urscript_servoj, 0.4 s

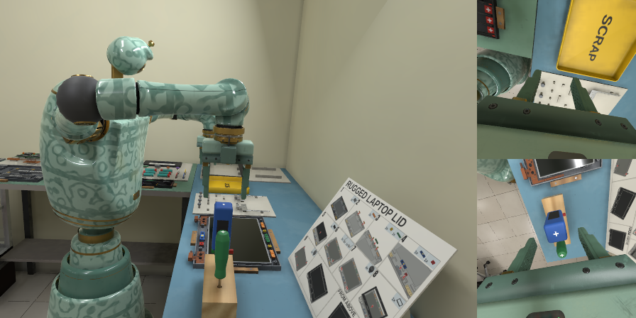R joints 130 60 -115 90 -113 112 -108, 510 -400 255, 0 -1 -100, 99 14 0, 75. L joints 84 83 -77 130 -128 110 109, 362 358 145, 0 1 -100, 99 13 0, 54. Torso joints 287. Base. Camera 565 -1101 488, -4 98 -21, 100 6 7
servoj([2.2688, 1.0528, -2.0100, 1.5625, -1.9662, 1.9603, -1.8919]) # right
rq_move(81) # right
servoj([1.4686, 1.4494, -1.3375, 2.2735, -2.2370, 1.9141, 1.9024]) # left
rq_move(130) # left
set_torso([0.287])
set_base([0.000, 0.000, 0.0000])

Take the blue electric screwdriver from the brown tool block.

servoj([2.2364, 1.0618, -2.0048, 1.5718, -1.9665, 1.9264, -1.8639]) # right
servoj([1.4673, 1.4434, -1.3363, 2.2729, -2.2338, 1.9121, 1.9080]) # left
set_base([0.000, 0.000, 0.0001])
